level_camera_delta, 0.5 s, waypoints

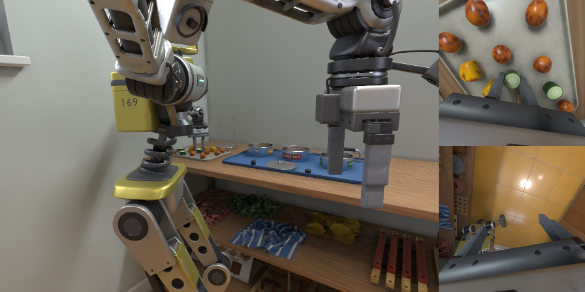R 171 120 327, 0 100 0, -10 0 -100, 110. L -123 309 1403, 3 99 -10, -95 -1 -31, 32. Base. Camera 332, -1 20 98, 100 4 0

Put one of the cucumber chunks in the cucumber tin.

R500500500 L550435473501485500499 B500500500
